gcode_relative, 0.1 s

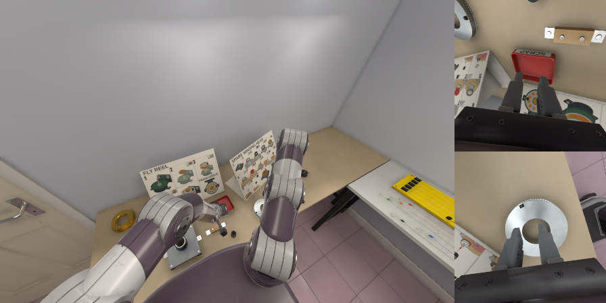R 294 -452 74, -1 -5 -100, -95 30 -1, 28. L 349 -170 133, 33 -35 -88, 26 93 -28, 26. Base. Camera 16 -42 893, 65 -32 -69, -45 -89 0

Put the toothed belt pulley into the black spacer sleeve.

T1 G91 G1 X-2.3 Y-3.0 Z-10.3 A-0.1 B0.0 C0.5 S27.6
T2 G91 G1 X-2.1 Y-4.7 Z-1.0 A-1.0 B1.1 C2.1 S26.0
